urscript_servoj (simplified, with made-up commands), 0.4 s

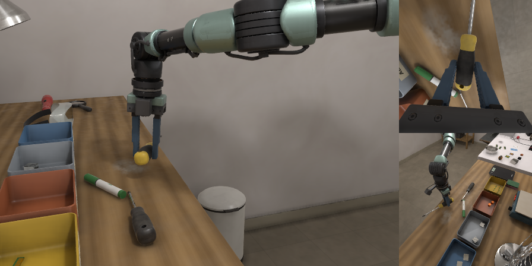R joints 18 84 97 53 94 78 43, 476 -395 957, 7 -2 -100, -91 42 -7, 33. Torso joints 661. Camera 618 420 1262, -30 -90 -30, -95 32 0
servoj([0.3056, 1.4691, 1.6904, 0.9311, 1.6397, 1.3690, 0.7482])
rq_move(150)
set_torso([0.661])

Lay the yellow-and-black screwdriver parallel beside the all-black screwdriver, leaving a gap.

servoj([-0.0359, 1.5037, 1.6901, 1.3859, 1.6766, 1.4088, 0.4806])
rq_move(254)
set_torso([0.660])
